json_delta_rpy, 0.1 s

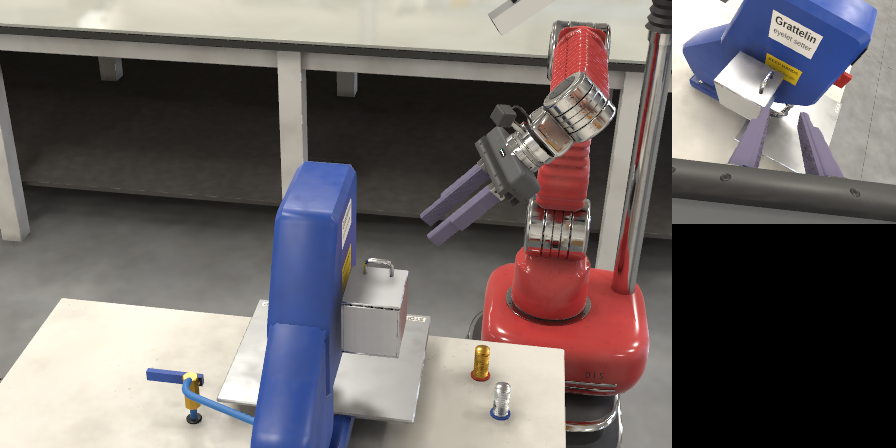R 523 -209 350, 14 -70 -70, -94 -32 13, 38. Camera 1869 -112 1135, -85 -16 -50, -18 98 0

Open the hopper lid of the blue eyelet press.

{"arm": {"position": {"x": 14.9, "y": -5.8, "z": 2.6}, "rotation": {"roll": -2.4, "pitch": -2.5, "yaw": -4.8}}}
